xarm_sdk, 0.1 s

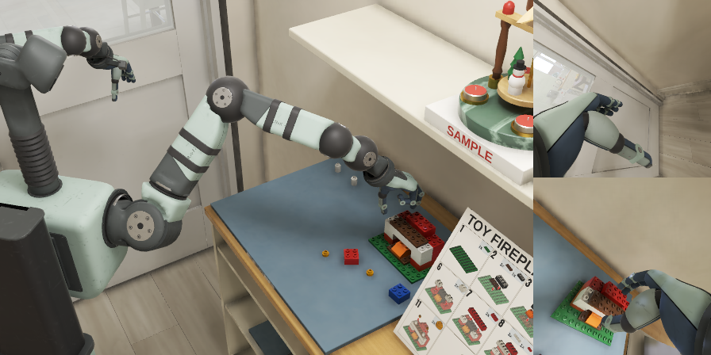R 304 -683 143, 1 -1 -100, 54 -84 2, 50, tips 12 9 105, 20 73 105, 5 72 105, -8 34 55. L 516 59 234, 0 0 -100, -100 0 0, 81, tips 13 10 103, 18 -89 104, 3 -89 105, -11 -90 102. Base. Camera -806 -761 1063, 75 25 -61, 28 -96 -5
right.set_servo_cartesian([304.0, -682.9, 142.6, 179.0, -0.2, 33.0])
right.set_gripper_position(532)
right.move_thumb(12.3, 9.4, 104.5)
right.move_index(20.0, 72.6, 105.4)
right.move_middle(5.3, 72.3, 105.3)
right.move_ring(-8.1, 33.8, 55.0)
left.set_servo_cartesian([515.9, 59.3, 234.0, 179.9, 0.2, -90.0])
left.set_gripper_position(850)
left.move_thumb(12.6, 10.3, 103.3)
left.move_index(17.8, -89.0, 104.3)
left.move_middle(3.4, -89.5, 105.3)
left.move_ring(-10.6, -90.1, 102.1)
base.move(0.0, 0.0, 0.0)

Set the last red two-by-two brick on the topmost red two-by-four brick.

right.set_servo_cartesian([276.3, -632.9, 127.0, 179.4, -0.3, 22.5])
right.set_gripper_position(468)
right.move_thumb(12.3, 10.7, 104.5)
right.move_index(20.0, 69.6, 105.3)
right.move_middle(5.3, 69.3, 105.3)
right.move_ring(-8.1, 33.7, 55.0)
left.set_servo_cartesian([516.1, 59.8, 233.8, 179.9, 0.2, -90.0])
